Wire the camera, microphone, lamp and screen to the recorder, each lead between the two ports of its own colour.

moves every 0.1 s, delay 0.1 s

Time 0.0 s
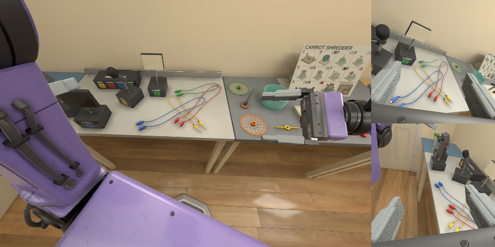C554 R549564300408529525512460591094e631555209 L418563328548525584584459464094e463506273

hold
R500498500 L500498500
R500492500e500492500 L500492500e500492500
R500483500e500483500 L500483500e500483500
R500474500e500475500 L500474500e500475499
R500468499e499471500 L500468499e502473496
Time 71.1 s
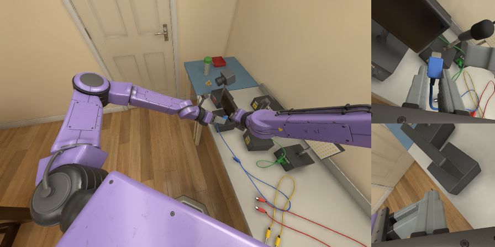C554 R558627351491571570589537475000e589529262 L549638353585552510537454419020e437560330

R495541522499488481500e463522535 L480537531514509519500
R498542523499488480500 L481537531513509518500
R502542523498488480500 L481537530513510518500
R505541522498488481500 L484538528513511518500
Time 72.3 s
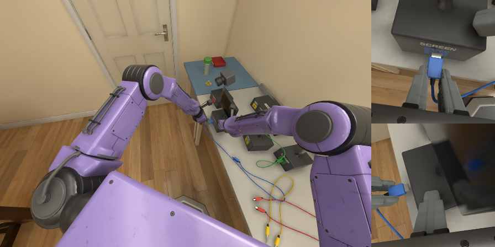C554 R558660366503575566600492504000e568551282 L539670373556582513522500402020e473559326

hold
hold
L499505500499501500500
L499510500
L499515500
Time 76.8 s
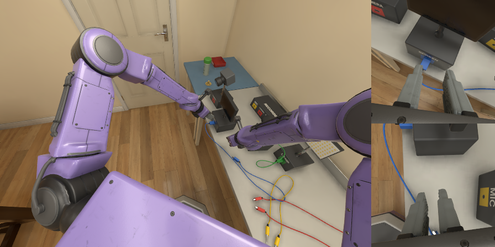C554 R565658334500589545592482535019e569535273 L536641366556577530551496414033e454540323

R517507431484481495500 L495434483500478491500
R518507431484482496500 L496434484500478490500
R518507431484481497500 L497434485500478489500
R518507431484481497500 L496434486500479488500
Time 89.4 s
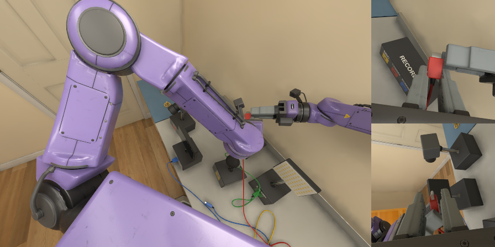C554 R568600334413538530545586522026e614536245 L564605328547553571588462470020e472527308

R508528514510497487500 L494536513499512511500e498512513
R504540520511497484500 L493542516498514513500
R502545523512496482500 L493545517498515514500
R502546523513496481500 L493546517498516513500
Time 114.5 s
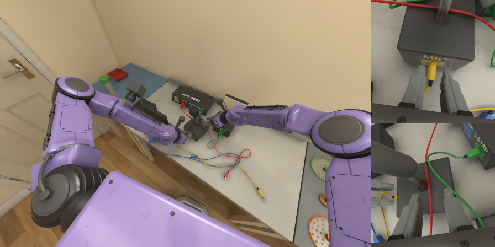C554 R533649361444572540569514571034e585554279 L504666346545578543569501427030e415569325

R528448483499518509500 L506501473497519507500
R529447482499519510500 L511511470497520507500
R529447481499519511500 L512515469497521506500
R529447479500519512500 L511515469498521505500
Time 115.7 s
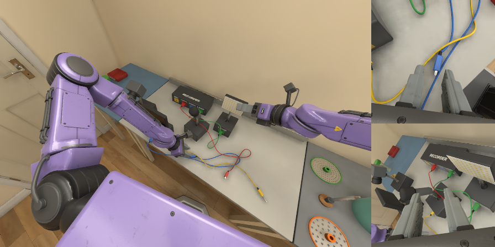C554 R560598341453551572586546523034e613529236 L506668320550586505507501400030e427555327

R509486495
hold
hold
hold
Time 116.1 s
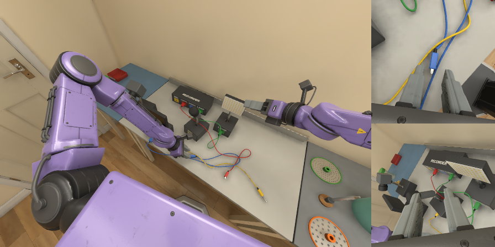C554 R563593338454550574585550519034e611525228 L506669319550587501502500400030e429554327

hold
hold
L501500500
R501500500
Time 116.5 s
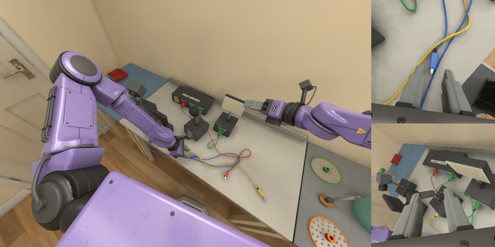C554 R563593338454550574585550519034e611525228 L506669319550587501502500400030e429554327

L501500500
hold
L501499500
hold
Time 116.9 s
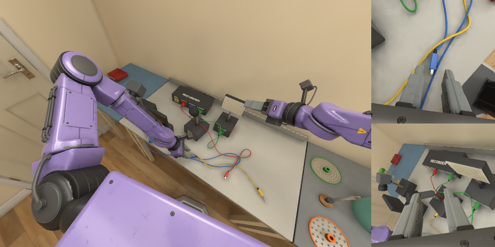C554 R564593338454550574585550519034e611525228 L506669319550587501502500400030e430554327

hold
L503513500500501500500
L506524500500502500500
L507528500
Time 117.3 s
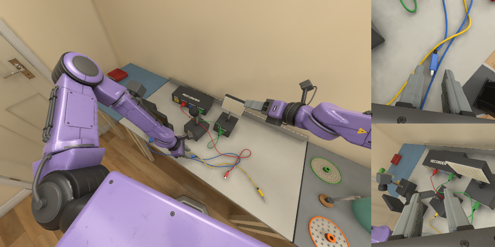C554 R564593338454550574585550519034e611525228 L507672319550587500501500400030e431558329

L506520500
L504511500
hold
R499500499
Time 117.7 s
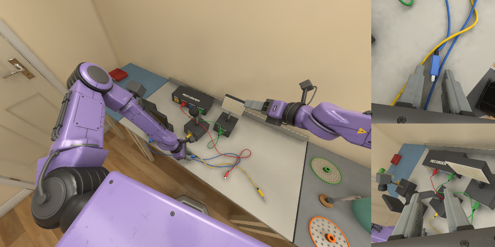C554 R564593338454550574585550519034e611525228 L509678319550587500500500400030e432563330

L500500500500500500470
hold
hold
hold
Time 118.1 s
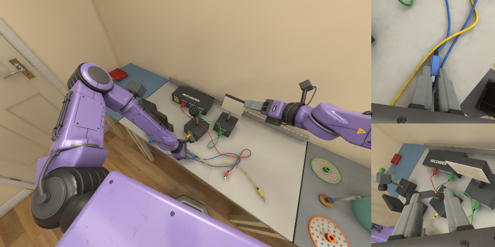C554 R563593338454550574585550519034e611525228 L509678319550587500500500400011e432563330

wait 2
R499500500 L500488500501501499500
R498500501 L500476500502504499500
R497500501 L503464502504510498500
R497500501 L505461504506516497500
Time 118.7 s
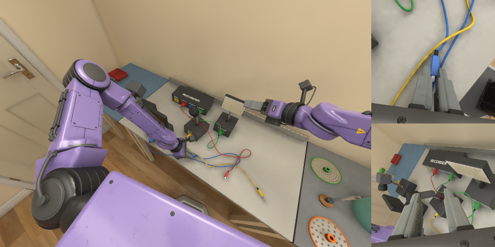C554 R563593339454550574585550519034e611525228 L509672319551586500496502400011e432557329

R497500501 L508460506508520496500
R496500502 L508460507509522495500
R495500503 L508459508509522495500
R494500503 L508459508509522495500
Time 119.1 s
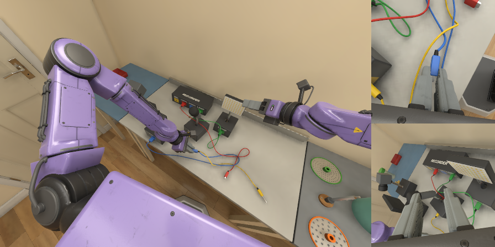C554 R561593339454550574585550519034e611525229 L512658321555583495472513405011e434543324

R494500502 L508459507510521495500
R494501502 L508460507510521494500
R494500502 L509460507510521494500
R494500503 L510460509510521493500
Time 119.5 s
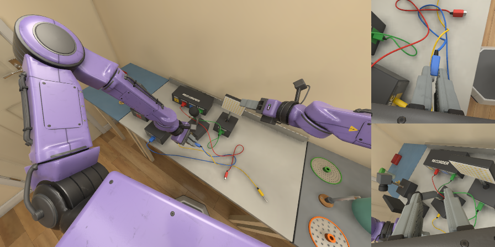C554 R560593340454550574585550519034e611526230 L514646324558581491454524415011e434534319

R494500504 L510460510510521493500
R493501504 L511461511511520493500
R492501503 L512462512511520493500
R492500503 L514463514511520493500
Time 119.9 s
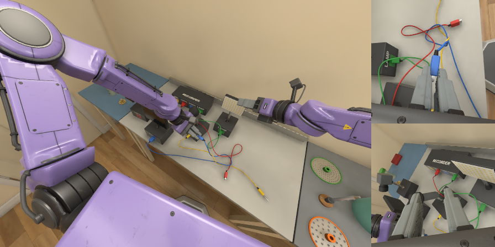C554 R558593341454550574585550519034e612526232 L518632327561578487437538432011e431528313

R493500503 L515464516511520492500e490502498
R493500503 L516465517511519492500
R493501504 L518467519512519491500
R493501504 L520470521512519491500
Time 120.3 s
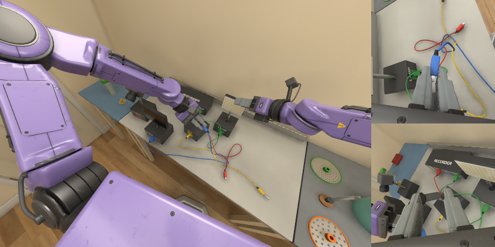C554 R555593342454550574585550519034e611527234 L523620332564575482428551454011e429528311

R495502504 L522473523512519491500
R496503504 L523475525512518491500
R497503505 L524477526512518490500
R497503505 L524478526513518490500
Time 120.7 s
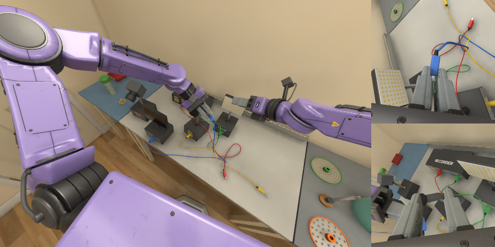C554 R553594344454550574585550519034e612529237 L531610341567570477426565482011e430532316

R497503505 L524479526513518490500
R497503504 L524479526513517490500
R497503504 L525480526513517489500
R497503504 L525480526513516489500
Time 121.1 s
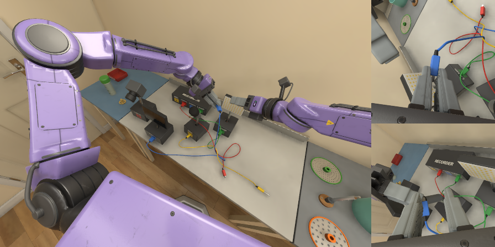C554 R552595345454550574585550519034e612530238 L538603349570567474432573505011e434536320

R498502504 L525481526513516489500
R498502503 L523483524512515490500
R499501502 L516489517509510493500
R499501501 L509494508505505496500
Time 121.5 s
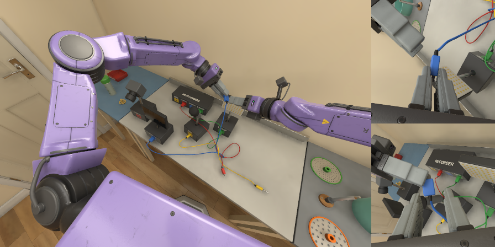C554 R551596347454550574585550519034e612531240 L547597358572562469445578530011e443544325

hold
L500499499
hold
hold
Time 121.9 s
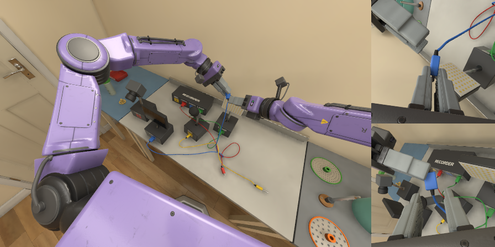C554 R551596347454550574585550519034e613531241 L548596359573562470447579532011e443544326

hold
hold
L500500500
L499500500
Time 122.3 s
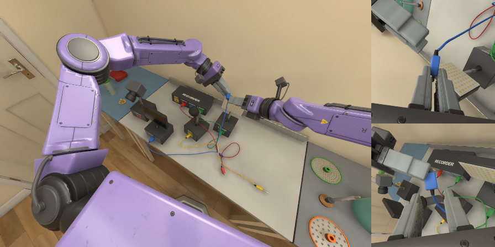C554 R551596347454550574585550519034e612531241 L548596359573562470447579532011e443544326

hold
hold
L500500500 B502500503
B509500514
B519501530
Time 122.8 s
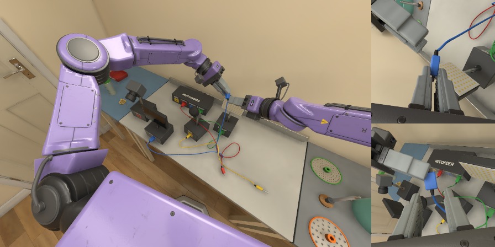C554 R551596347454550574585550519034e612531240 L548596359573562470447578532011e443544326

R499501503 L499501503 B529501547
B538502560
B545503569
R498501503 L498501503 B549504577
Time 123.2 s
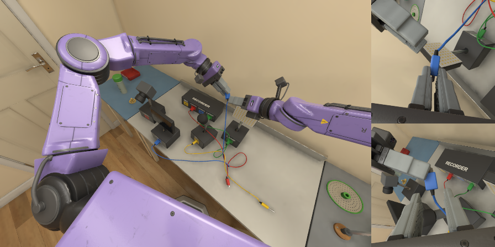C554 R551596347454550574585550519034e612531241 L547597359573562470447578532011e442544326

L498500501 B550504579
B549504577
B547504572
B542503564
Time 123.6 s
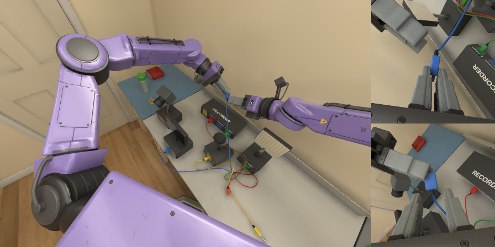C554 R551596347454550574585550519034e612531235 L547597359573562469447579531011e444544325

B534502551
R500499498 L500499498 B525502537
B515501523
R501497495 L501497495
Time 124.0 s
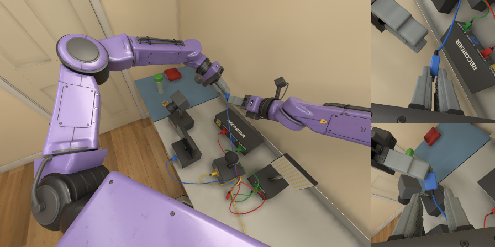C554 R551597347454550573585550519034e612531238 L547597359573561469447579531011e443544324

hold
L502498496
hold
R500501501
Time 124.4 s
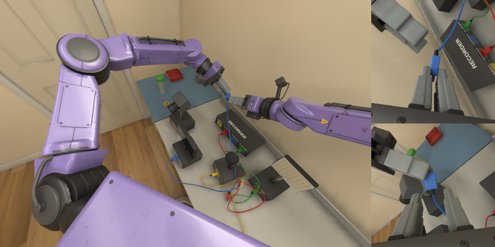C554 R551596347454550574585550519034e612531241 L548596359573562470447578532011e443544326

hold
hold
hold
hold
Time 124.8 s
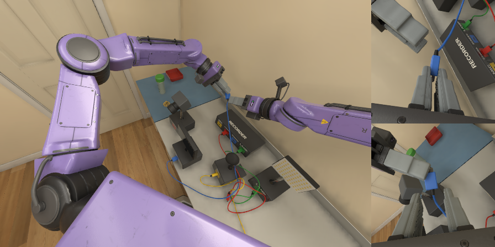C554 R551596347454550574585550519034e613531240 L548597359573562469447579531011e443544325

hold
hold
R494506511
R488511519
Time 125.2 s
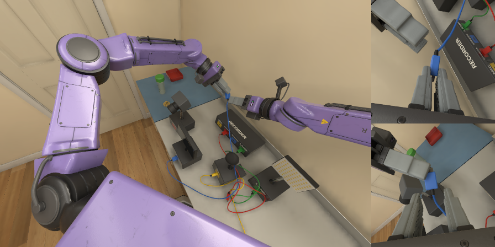C554 R551596347454550574585550519034e612532241 L548597359573562469447579532011e443544326

R486513521
R490510516
R495505509500500500500
hold
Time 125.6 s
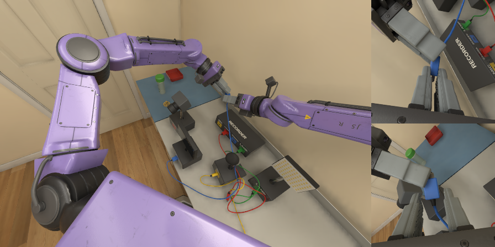C554 R547600353454550573585550519034e612535247 L548597359573562469447579531011e443544325

hold
R500500499500500500466
hold
hold
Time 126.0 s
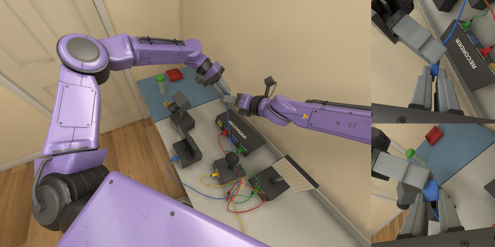C554 R547600354454550574585550519020e611536249 L548596359573562470447579532011e443544326

hold
hold
hold
L500499500500500500515
hold
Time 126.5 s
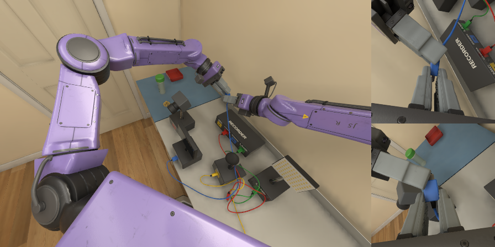C554 R547600354454550574585550519020e612536249 L548597359573562470447579532011e443544326

L500500500
hold
R502501499 L496497501
R505504497 L488490504
R508512495497502499500 L485489507502501500500
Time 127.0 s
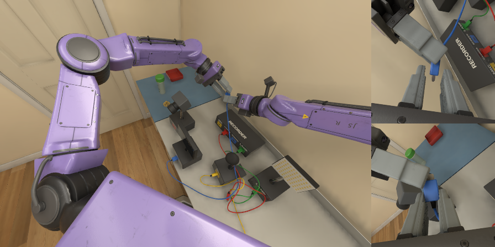C554 R547601353454550573585550519020e612536248 L547596359573562469447579531026e442544325

R508522494493507498500 L488494508505502499500
R508531492488512496500 L499508507510503499500
R508537491485516495500 L511524507515505498500
R509540489484517495500 L520537507518506498474
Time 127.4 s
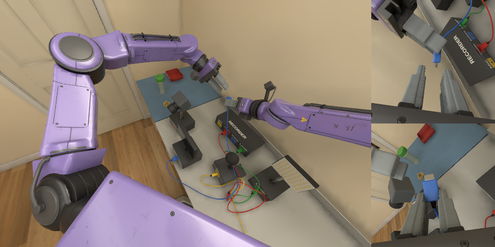C554 R550607352460556573587549510020e611536250 L544594362573562471448577536026e440543325

R509541489485518495500e477491517 L525544507520507498500
R510541488485519495500e477494519 L526546507521508498500
R510540489486519494500e475497521 L526546506522508498500
R509540488486519494500e475500522 L525545506522508499500
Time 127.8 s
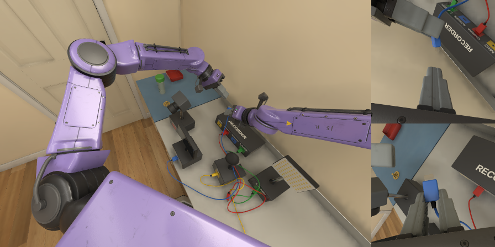C554 R553620348478570568589544484020e604533255 L551608364572566479453568556000e446548327

R509540488487519493500e474503524 L525545506522508499500
R509539488488520493500e474505525 L525545506521508500500
R509539488489520493500e473508526 L525546507521508501500
R509539488489521493500 L524546507521508501500
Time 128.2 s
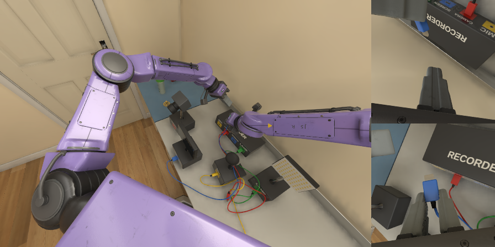C554 R556636344501582557584531455020e594535265 L561625366571570490462550578000e457557330

R509539487490521492500 L524546508521508502500
R509538487490521492500 L523546508521509502500
R509538487491520491500 L523546508521509503500
R510538488491520491500 L523544508521509503500
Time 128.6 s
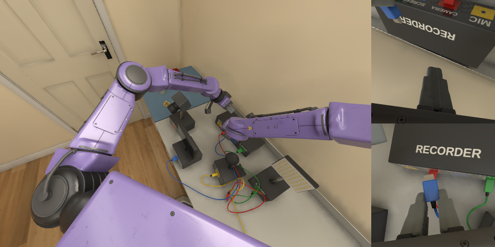C554 R559647340519587546574519435020e586539271 L568639368569572499468531590000e465563330

R510538490492521491500 L522542508520508503500
R510536493494519491500 L517537506516507503500
R509535497495516492500 L510531504511504502500
R507527500497510494500e482525513 L504523502506502501500
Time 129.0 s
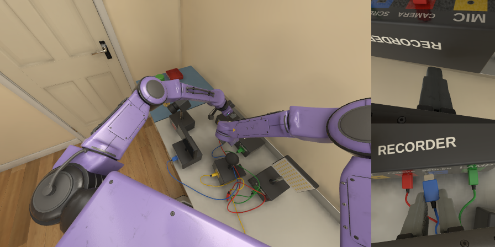C554 R563662337539587529555504416020e576551281 L576654371567574509478508597000e476575327

R504516501 L501516501
L500510500
hold
hold
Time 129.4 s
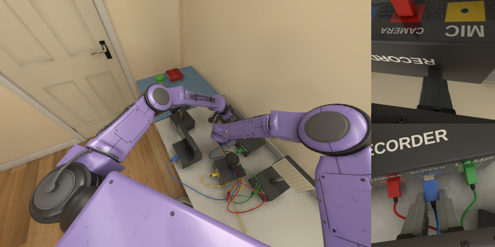C554 R565668337544586525549500413020e573555282 L576660372567574511479504598000e477578327

R500500500
hold
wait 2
R501509501
R501518501
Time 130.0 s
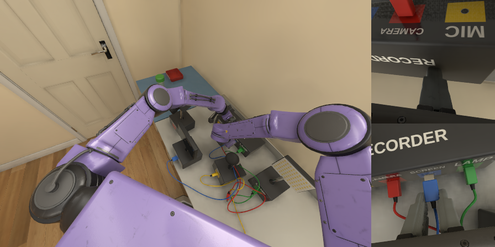C554 R565667337544586525549500413020e573554283 L576660372567574511479504598000e477578327

R501523501
R501520501
R503512502
R504506503
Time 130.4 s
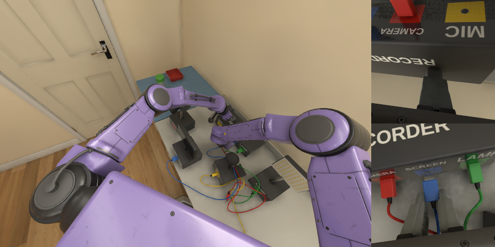C554 R565674337544586525549500413020e573560284 L576660372566574511479504598000e477578327

R505502503
R506500503
R507500504 L500504499
R509500505 L499506499
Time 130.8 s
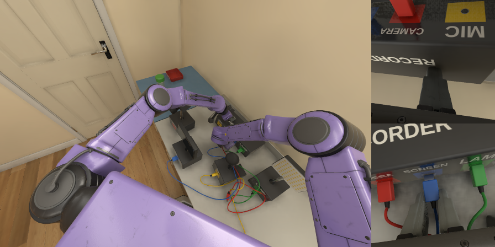C554 R566675338544586525550500413020e574561284 L576660372567574511479504598000e477578327

R512500507500501500500 L499508499
R514500508 L498510499
R517501510 L499511499
R518501510
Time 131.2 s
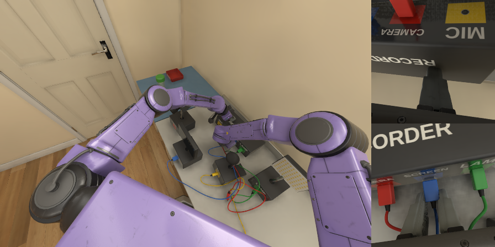C554 R568675339543587524549500413020e576562285 L577660372567573512479503598000e478579328

R518501510
hold
hold
R507501504 L500507500
R502501501501500498513 L500503500
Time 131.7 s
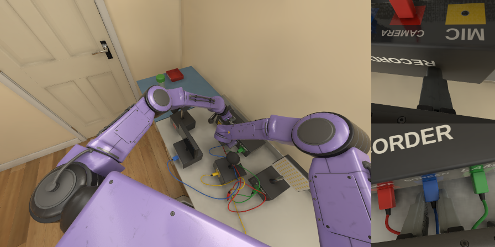C554 R570675340543587524549500413020e577562285 L577660373568572512479503598000e478580328

R500501500 L500500500
R498501499501500499500 L501498500
R497500499 L500497500
hold
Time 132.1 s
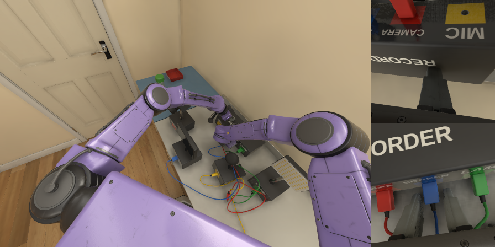C554 R568675339544587525549500413033e575561284 L576660371566574511479504598000e476578327

hold
R499500500 L499499500
hold
hold
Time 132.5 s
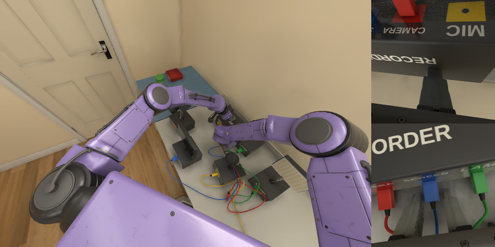C554 R568675339544586525549500413033e575561284 L576659371566574511479504598000e477577327

L500500500
hold
L501500499
R501500500
hold
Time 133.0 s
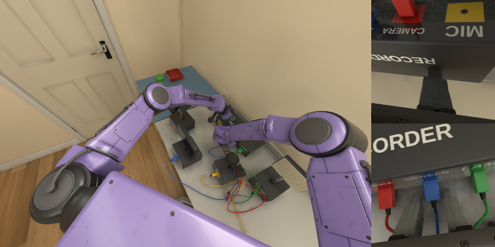C554 R568675339544586525549500413033e574561284 L576659371566574511479504598000e477577327

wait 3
L500499500
hold
hold
R497491498 L500488500
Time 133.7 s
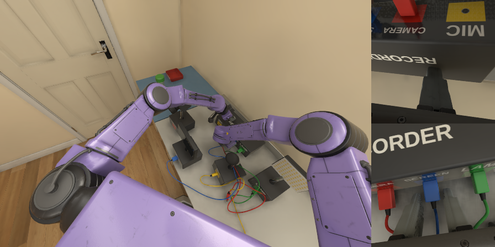C554 R568675339544586525549500413033e575561284 L576659371566574511479504598000e477577327

R493481496 L500475499
R489468494e497472493 L499458499
R488460493e497467490 L498448496
R493453495e501464487 L498440495
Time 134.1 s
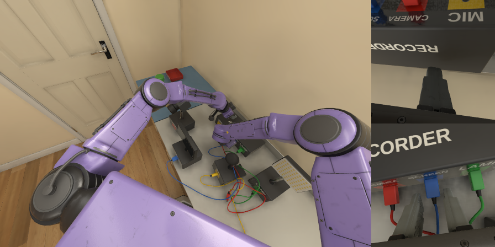C554 R566670338544586525549500413033e574557283 L576652371566574511479504598000e475571327

R500449498e507464484 L498437494
R508447502e511465482 L498435494
R513447505e513467480 L498435494
R516447506e513470479 L498435493
